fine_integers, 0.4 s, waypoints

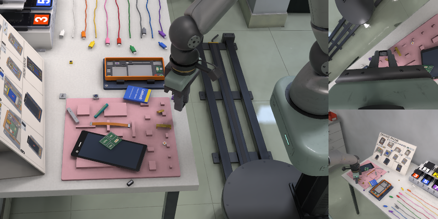R 445 68 62, -6 0 -100, 57 82 -3, 24. Camera 645 898 918, -13 -68 -72, -99 10 8
44518,6772,6231,-9221,-29387,253,2358

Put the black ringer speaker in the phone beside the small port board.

46619,-2800,6136,-15092,-25971,1198,2230
